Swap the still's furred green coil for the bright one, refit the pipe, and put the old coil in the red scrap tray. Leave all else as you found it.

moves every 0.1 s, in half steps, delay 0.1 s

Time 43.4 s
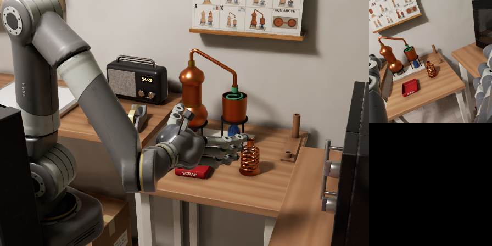C525 R512638539552507585578536449152t500408676i530590678m500590678r470590678e420561519

hold
R500496500
R500488500e500488500
R500476500e503474499
R500466500e503462499
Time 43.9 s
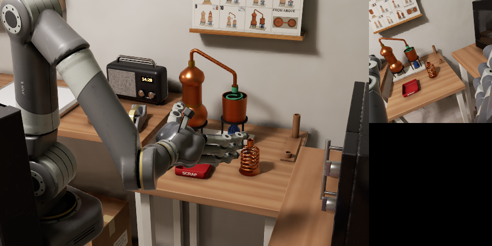C525 R512635539552507585578536449152t500408676i530590678m500590678r470590678e420560519

R500456500e497458501
R500446500e491456503
R500450500e492458504
R500456500e497460501
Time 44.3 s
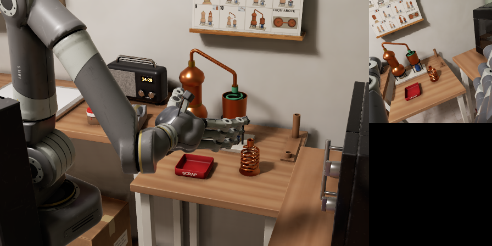C525 R512625539552507585578536449152t500408676i530590678m500590678r470590678e419551519

R500460500e500460500
R500460500e500460500
R500462500e503460499
R500460500e503460499
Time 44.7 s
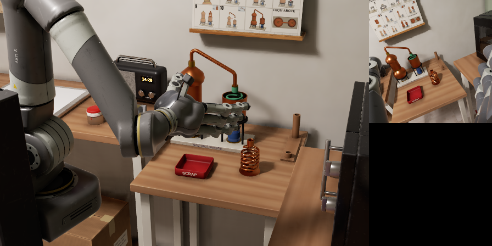C525 R512616539553507585578536449152t500408676i530590678m500590678r470590678e418542519

R500460500e500458500
R500460500e500460500
R500460500e500460500
R500460500e500460500
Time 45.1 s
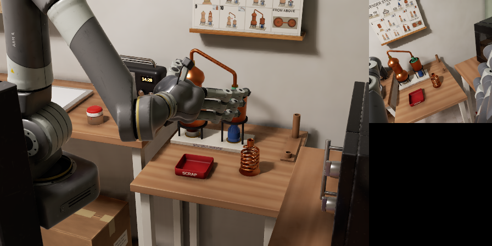C525 R512607539553507585578536449152t500408676i530590678m500590678r470590678e418533519

R500460500e502460501
R500462500e503460499
R500462500e501460498
R499466502e505460497
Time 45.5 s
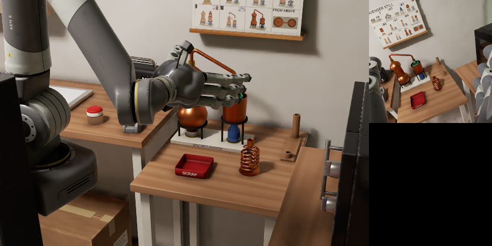C525 R512598539553507585578536449152t500408676i530590678m500590678r470590678e419524519

R500474500e514462496
R500486500e511478497
hold
R500500500
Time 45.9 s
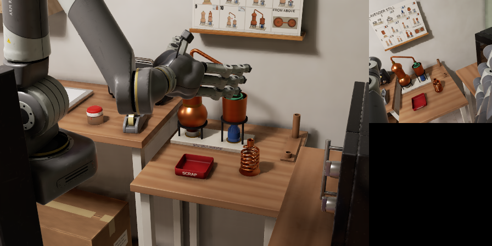C525 R512594539553507585578536449152t500408676i530590678m500590678r470590678e420517519

hold
hold
B501500499
B509500495
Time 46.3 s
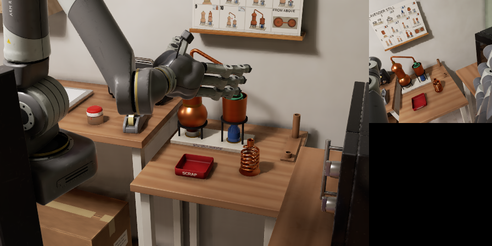C525 R512594539553507585578536449152t500408676i530590678m500590678r470590678e420517519

B522500487
B536499479
B547499472
R502500501 B554498468
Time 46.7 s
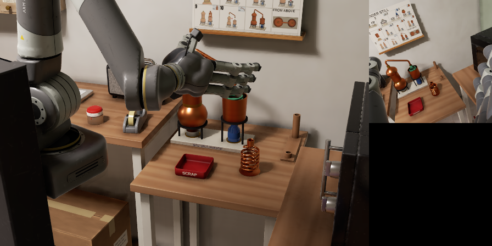C525 R520594543557507582575536445152t500408676i530590678m500590678r470590678e426517525

B558498465
B559498466
B555498468
B546499472
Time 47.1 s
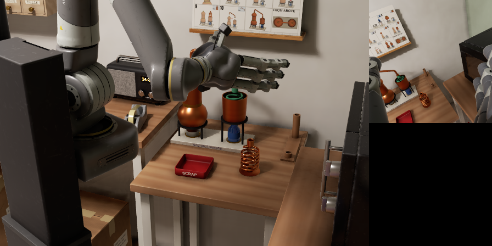C525 R539594550565507576569536437152t500408676i530590678m500590678r470590678e443517542

B536499480
B523500487
R498498499
hold
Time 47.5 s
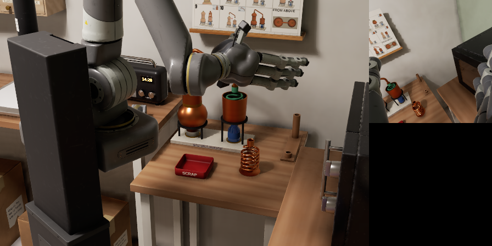C525 R550594554569507572566536434152t500408676i530590678m500590678r470590678e455517552

hold
hold
hold
hold
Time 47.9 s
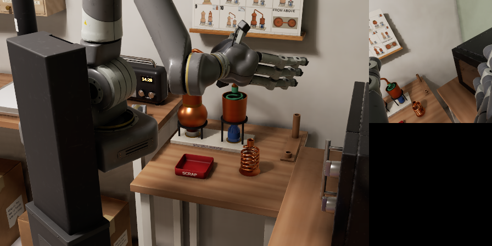C525 R549594554569507572566536434152t500408676i530590678m500590678r470590678e455517553

hold
hold
hold
hold
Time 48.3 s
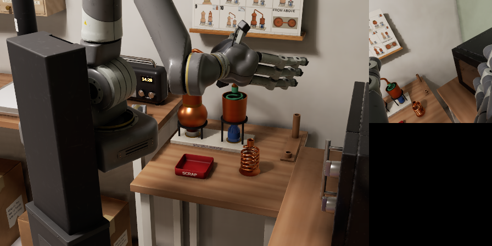C525 R549594554569507572566536434152t500408676i530590678m500590678r470590678e455517553

Ri500501500
Ri500507497r500507497
Ri500517491r500517491
Ri500523487r500523487
Ri500522487r500522486
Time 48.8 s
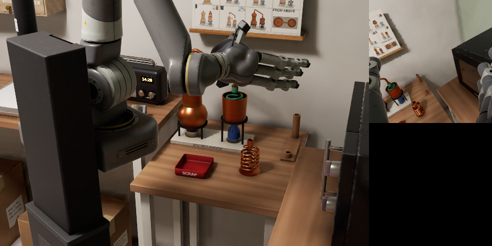C525 R549594553569507572566536434152t500408676i530601673m500590678r470601673e455517553

Ri500519487r500516489
Ri500512491r500511492
Rr500507494
Rr500505496
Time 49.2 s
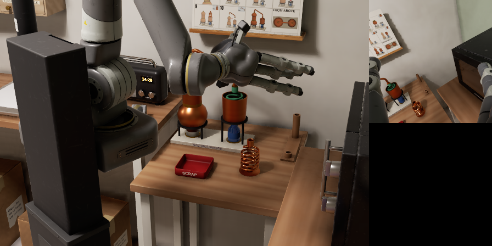C525 R549594553569507572566536434152t500407676i530623659m500590678r470622660e455517553

R501500504498500499500t500505500m500495500
R499504521489496496500t500512500m500488500
R499510540477490492500t500511500m500489500
R499512559466486489500t500510499m500490499
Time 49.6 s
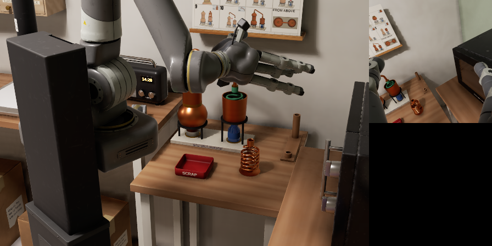C525 R549595557567510573568531433142t500415677i530625657m500581679r470625656e454517554

R499516573457482484500t500508499m500490499
R496518587448478478500t500507500m500489500
R495520595442472472500t500506500m500488500
R496522600437466466500t500507500m500487500
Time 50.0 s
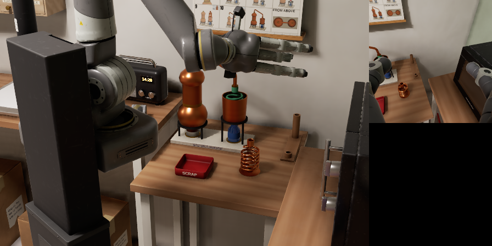C525 R548599574558527577580497440120t500425676i530625657m500569678r470625656e445516559

R496522600437460460500t500507500m500488500
R492522599439456456500t500508499m500488500
R491520596439452454500t500508499m500488500
R491520596444446454500t500509500m500488500
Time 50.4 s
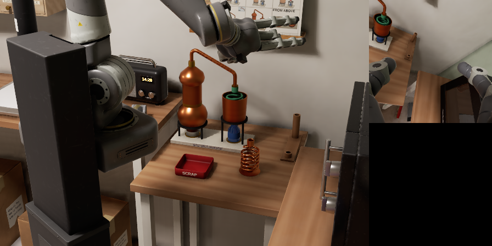C525 R547604596546547575585451480097t500433676i530625657m500554678r470625656e436517563

R492520594448442453500t500509500m500488500
R491522590451440452500t500510500m500488500e509498503
R487520589455438451500t500510500m500488500
R487518589459436453500t500510500m500488500
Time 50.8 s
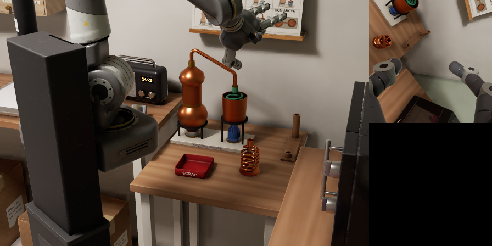C525 R545609616533563571556427538073t500443676i530625657m500539678r470625656e436517563

R488518587461434451500t500512500m500489500
R487520582465432453500t500512500m500495500
R485520583469430454500t500512500m500496500
R485518582471428454500t500512500
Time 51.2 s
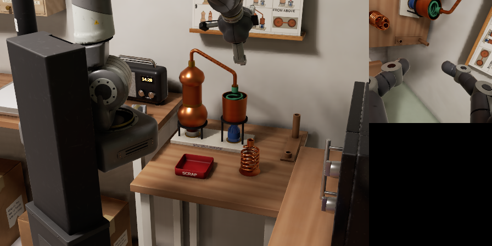C525 R542614635522573565498433575049t500456676i530625657m500528678r470625656e443517562

R484518579473426455500t500512500
R484518579477426456500t500501500m500498500
R483518581481426456500t500506498i500497503m500489497r500497503
R482518578483424456500t500505500i500500501m500501500r500499500
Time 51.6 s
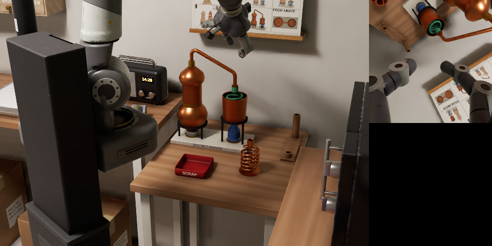C525 R538618653512579559437460566037t500465676i530625657m500526678r470625657e455517564

R481518576483424456500t500505500m500503500
R481518576487422458500t500504501i500501499
R481518576489422458500t500503499i500499500m500494498r500502498
R482518574491422459500t500507497i500496504m500485495r500499500e562518523
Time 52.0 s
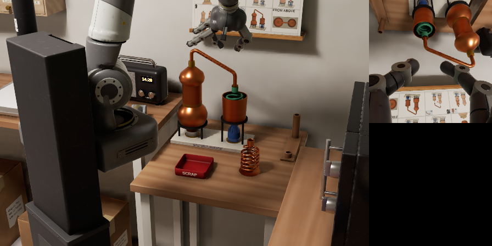C525 R534623670505584554402494518032t500470676i530624658m500526677r470620661e468519569

R478516573492424460500t500501500i500503497m500501501r500505496e567522520
R481516563495432465500t500499501i500505496r500508493e570524511
R484514556496438467500e580530501
R484514554497442470500m500504501r500504496e587540498
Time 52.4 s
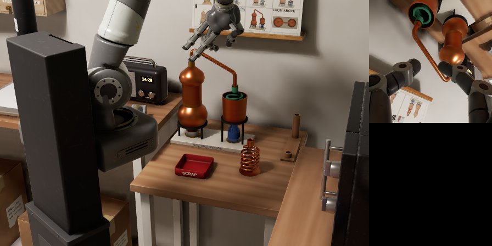C525 R529627685500587550410522462028t500472675i530625657m500524678r470623659e483523573

R486518554499446472500e590548501
R486522554500448475500e592556508
R487528551501456479500e579556516
R491538546499468483500e559552526
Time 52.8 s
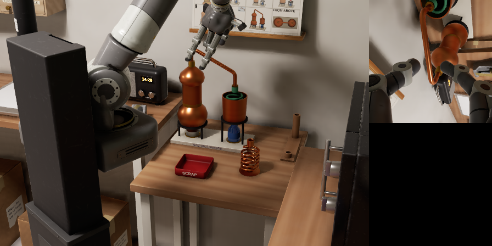C525 R526631697497588548440537429031t500471676i530623658m500526678r470624657e503534574

R493538534499482489500e542542525
R495530521e531530515
R499516510503500499500e519516506
hold
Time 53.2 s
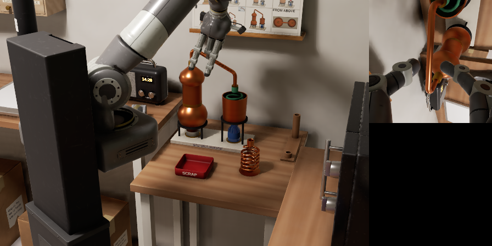C525 R525638704497588547451540423031t500471676i530623659m500526678r470625657e514544579

R500500500500500500500
hold
hold
R498514506e511514506
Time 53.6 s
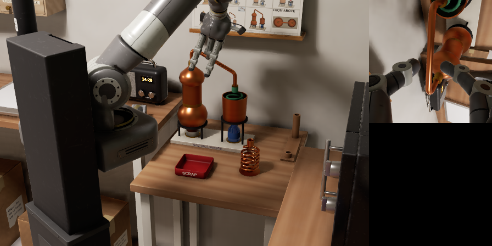C525 R525639704497588548451540423031t500471676i530623659m500526678r470625657e515544579

R495528515e521526513
R496534520e517524518
R496530518e510516520
R498524512
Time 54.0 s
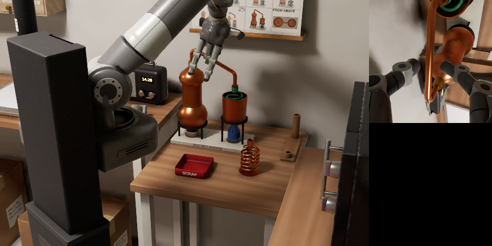C525 R525644707497588548451540423031t500471676i530623659m500526678r470625657e518549582

R499520510
R500512506
hold
hold
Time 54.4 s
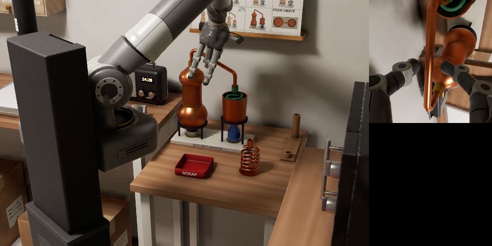C525 R524648709497588548451540423031t500471676i530623659m500526678r470625657e519551585

hold
Rt500504500m500496500
Rt500505500m500495500
R500500500t500505500m500495500
